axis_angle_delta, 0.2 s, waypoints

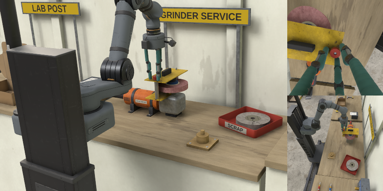R 554 -10 224, 0 0 -100, -59 -81 -1, 38. Camera -927 -972 753, 77 54 -33, 55 -83 -6

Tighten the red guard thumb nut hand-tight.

position: 0.0 0.0 0.0; rotation: 0.00 0.00 1.00 16.0
